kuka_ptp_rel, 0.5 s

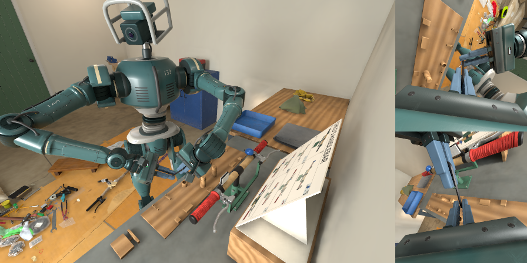R joints 76 55 -111 120 -127 6 42, 404 -50 162, 31 82 -49, 74 -53 -42, 8. L joints 84 9 -96 61 -53 91 -8, 433 -21 201, -58 -26 -77, -64 -44 63, 4. Torso joints 493. Base. Camera 915 -209 656, -77 41 -49, 47 88 0

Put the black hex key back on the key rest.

R: GRIP(0.0)
L: GRIP(19.1)
